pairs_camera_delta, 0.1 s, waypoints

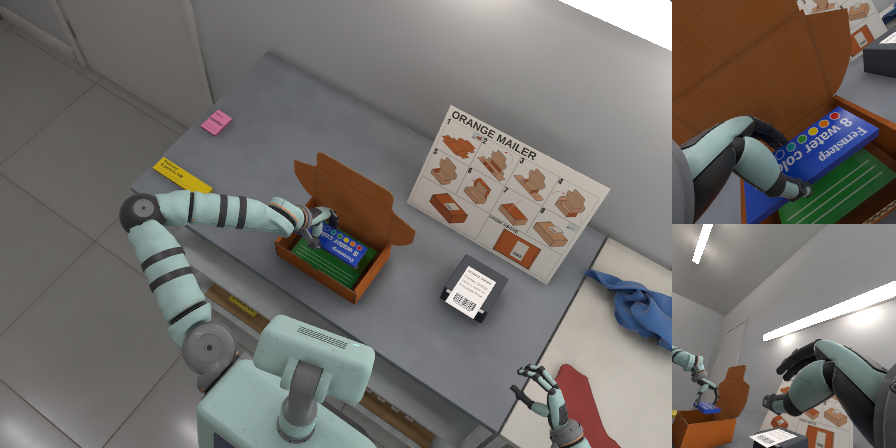R 374 320 1288, -74 -43 52, 23 -88 -41, 30, tips 13 18 105, 18 61 105, 4 61 105. L -23 25 1549, 19 60 78, -56 72 -42, 52, tips 13 -4 105, 17 -69 105, 3 -69 105. Base. Camera 2300, 1 -48 -87

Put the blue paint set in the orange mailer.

R: position x=+0 y=+0 z=+0 rotation rx=+0.1 ry=+0.3 rz=-0.3 grip=-1 thumb thumb_x=+0 thumb_y=+1 thumb_z=+0 index index_x=+0 index_y=+0 index_z=+0 middle middle_x=+0 middle_y=+0 middle_z=+0 | L: position x=-6 y=-6 z=+6 rotation rx=+0.0 ry=+0.6 rz=+0.1 grip=-15 thumb thumb_x=+1 thumb_y=-34 thumb_z=-7 index index_x=+0 index_y=+22 index_z=-5 middle middle_x=+0 middle_y=+13 middle_z=-3 | base forward=+0 left=-1 turn_left=+0.0
